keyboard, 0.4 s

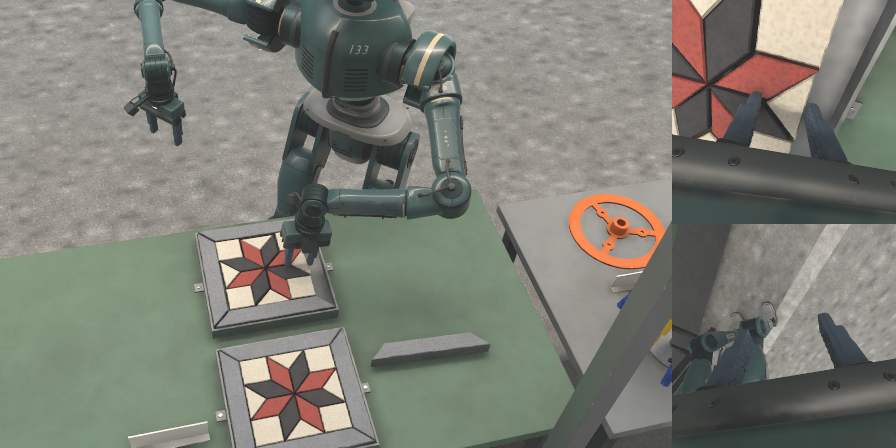R -349 1432 1519, 1 100 0, -84 1 55, 70. L 2 1535 1206, -14 99 -4, 96 15 24, 46. Base. Camera 1584, 5 76 65, 100 -6 0

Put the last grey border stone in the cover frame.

L> r9 z4
